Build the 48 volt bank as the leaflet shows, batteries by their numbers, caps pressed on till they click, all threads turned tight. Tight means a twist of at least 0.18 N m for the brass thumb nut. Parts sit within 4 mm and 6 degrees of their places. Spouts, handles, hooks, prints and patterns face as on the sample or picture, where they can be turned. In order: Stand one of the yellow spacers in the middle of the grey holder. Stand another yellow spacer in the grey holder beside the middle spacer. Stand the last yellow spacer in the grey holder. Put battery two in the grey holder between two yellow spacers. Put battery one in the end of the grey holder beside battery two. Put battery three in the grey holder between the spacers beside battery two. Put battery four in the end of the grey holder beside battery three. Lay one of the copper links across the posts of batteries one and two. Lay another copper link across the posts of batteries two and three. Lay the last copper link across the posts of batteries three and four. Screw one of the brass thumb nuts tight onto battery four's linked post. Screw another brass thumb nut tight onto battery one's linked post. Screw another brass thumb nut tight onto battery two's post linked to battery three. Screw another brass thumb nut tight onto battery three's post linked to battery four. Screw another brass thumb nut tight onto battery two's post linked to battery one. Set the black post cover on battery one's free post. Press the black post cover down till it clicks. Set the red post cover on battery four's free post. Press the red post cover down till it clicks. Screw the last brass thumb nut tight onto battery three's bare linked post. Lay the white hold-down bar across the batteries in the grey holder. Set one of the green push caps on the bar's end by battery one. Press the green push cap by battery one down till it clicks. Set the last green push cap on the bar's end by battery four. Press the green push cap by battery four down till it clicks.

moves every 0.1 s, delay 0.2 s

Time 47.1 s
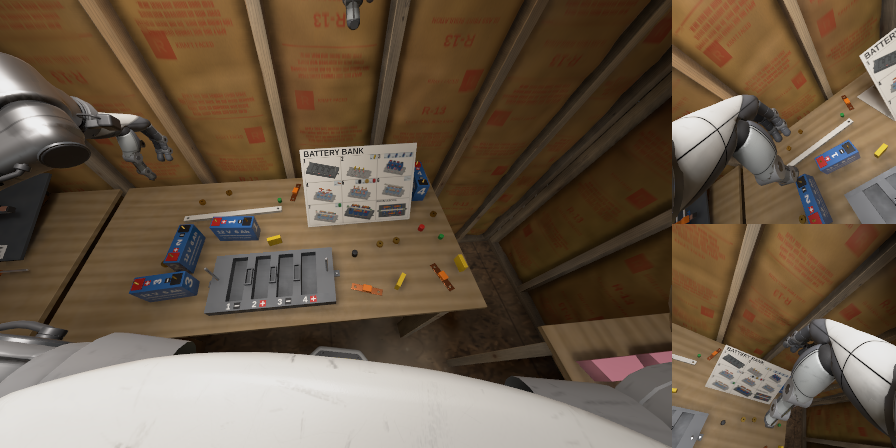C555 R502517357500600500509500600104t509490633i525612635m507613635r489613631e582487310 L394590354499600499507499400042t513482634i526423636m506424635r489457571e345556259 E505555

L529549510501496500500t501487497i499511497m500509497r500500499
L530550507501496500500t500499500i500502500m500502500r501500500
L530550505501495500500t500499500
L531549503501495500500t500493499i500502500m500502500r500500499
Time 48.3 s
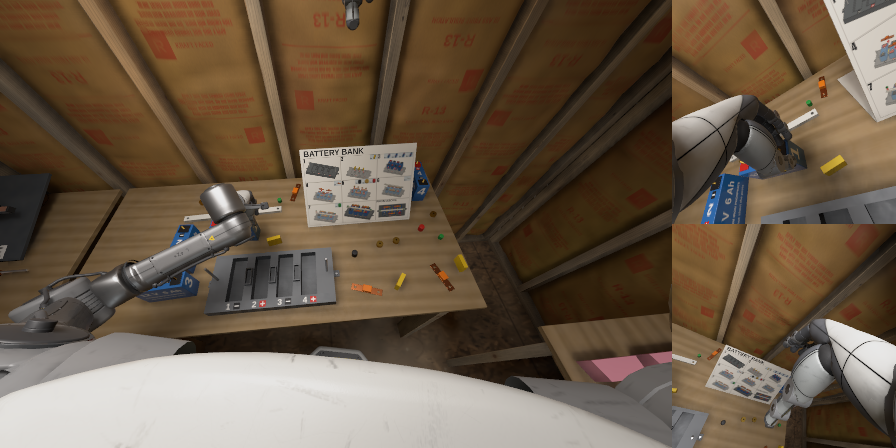C555 R501517357500600499509500600104t509490633i525612635m507613635r489613631e581487309 L429650359500600499527500404026t515470634i525428635m507428635r489457571e372608273 E505555

L513529495
L506519497
L501510499
hold
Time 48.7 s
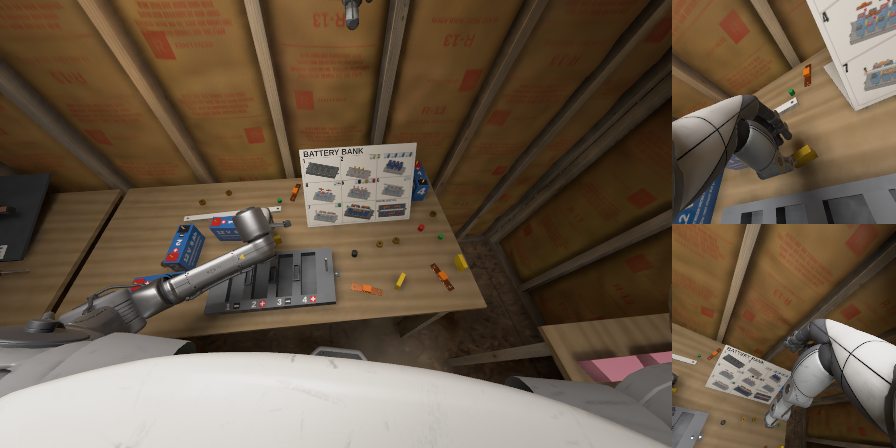C555 R501517357500600500509500600104t509490633i525612635m507613635r489613631e581487310 L438668356499600499531500405027t515471634i525428635m507428635r489457571e382618270 E505555

hold
hold
hold
hold
hold
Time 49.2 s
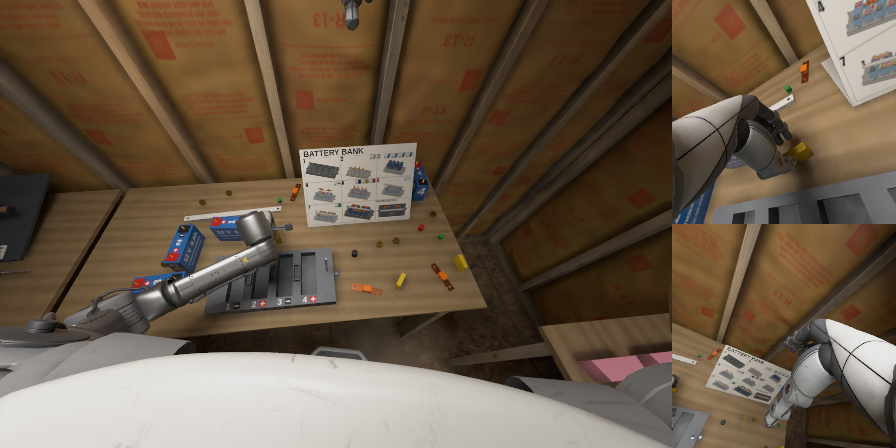C555 R501517357500600500509500600104t509490633i525612635m507613635r489613631e581487310 L438670357500600500531500405027t515471634i525428635m507428635r489457571e383618270 E505555

hold
hold
L501498498
hold
L501498498
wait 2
L501501499
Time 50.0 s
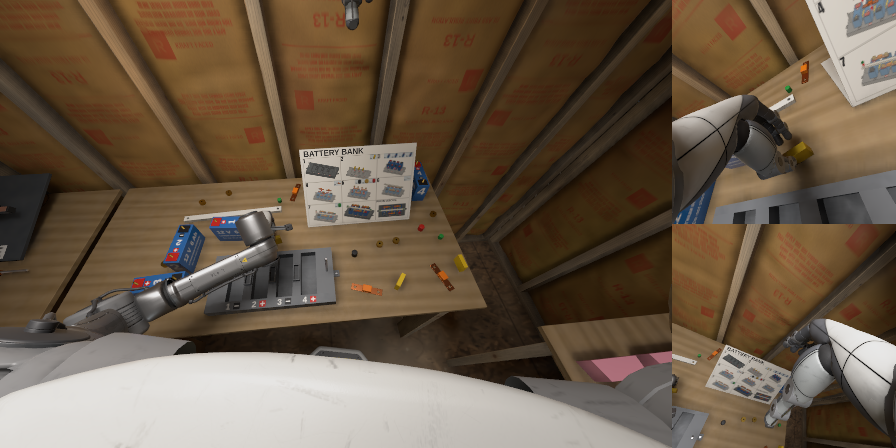C555 R501517357500600500509500600104t509490633i525612635m507613635r489613631e581487310 L438669356500600500531500405027t515471634i525428635m507428635r489457571e382618270 E505555

L500508499
L500515498
L500517498
L500515498501499500500t500498500i500502500m500501500
L500509499t501495500i500505500m500504500e502501500
